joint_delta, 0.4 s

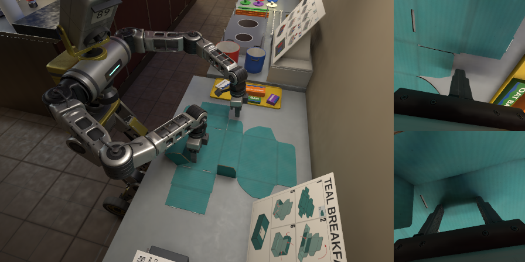R joints 83 30 -89 92 84 -87 61, 468 -111 15, 1 0 -100, -1 100 0, 70. L joints 88 21 -95 60 87 -79 40, 594 145 26, 13 0 -99, -1 100 0, 0. Torso joints 317. Base. Camera 616 -636 753, -18 64 -74, 96 27 0

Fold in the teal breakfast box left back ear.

R484496490490489517495500 L497490501479502500488501 T499 B500500500
